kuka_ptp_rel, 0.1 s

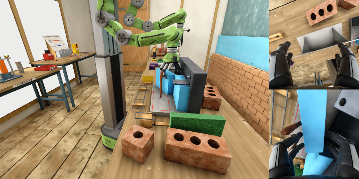R joints -9 -16 53 62 139 121 106, 467 -131 900, 0 1 -100, 75 66 1, 61, tips 18 -39 146, 18 38 146, -18 38 146, -18 -38 146. L joints 28 -29 89 53 60 -148 122, 415 375 1050, 0 0 -100, 0 -100 0, 126, tips 18 74 147, 18 -74 147, -18 -74 147, -18 74 147. Torso joints 832. Base. Camera 644 -970 1167, -43 81 -40, 89 46 -3

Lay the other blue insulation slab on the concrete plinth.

R: PTP_REL {A1 0.03, A2 -0.16, A3 0.23, A4 0.10, A5 -0.16, A6 0.27, A7 -0.18}
R: GRIP(63.0)
